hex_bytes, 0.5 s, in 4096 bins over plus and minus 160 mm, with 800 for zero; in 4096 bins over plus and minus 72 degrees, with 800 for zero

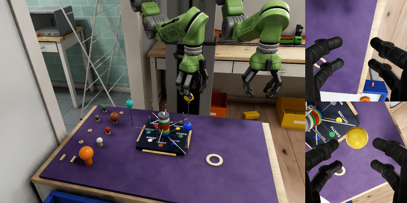R 123 437 780, 0 100 0, 75 0 66, 47, tips 18 -31 146, 18 31 147, -18 30 146, -18 -31 146. L 350 424 731, 0 100 0, 99 0 -15, 38, tips 19 27 146, 18 -27 146, -18 -27 146, -18 27 146. Base. Camera 1408, -3 52 85, 100 6 0

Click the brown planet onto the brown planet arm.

C464D4770800800800B5A8008397FE8007C77FD8007DA7FF8008318018017F97FE800800800B29800800800800800800800800800800800800800800800
